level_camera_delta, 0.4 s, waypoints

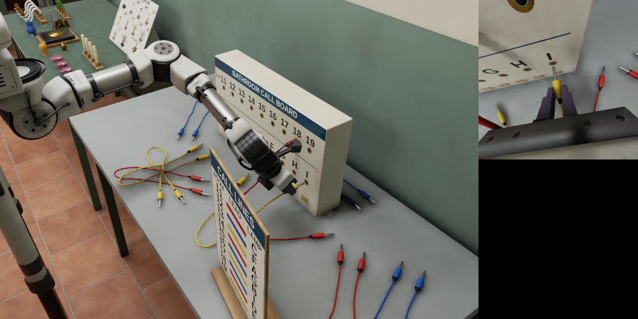R 121 783 899, 46 84 30, 55 1 -84, 14. Base. Camera 885, -1 60 80, 100 2 0

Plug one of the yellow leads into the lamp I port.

R515500510500500500487 B500500500
